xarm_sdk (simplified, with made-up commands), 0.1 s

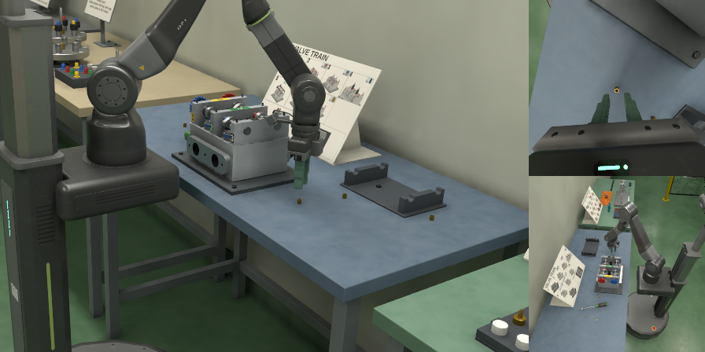R 406 -300 59, 0 0 -100, 84 54 0, 26. Base. Camera -646 -1530 695, 57 74 -36, 81 -59 5
arm.set_servo_cartesian([406.4, -300.4, 59.0, -180.0, -0.1, 122.5])
arm.set_gripper_position(198)
base.move(0.0, 0.0, 0.0)

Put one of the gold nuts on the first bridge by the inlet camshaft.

arm.set_servo_cartesian([406.1, -300.2, 46.3, -180.0, -0.1, 124.5])
base.move(0.1, 0.2, 0.0)
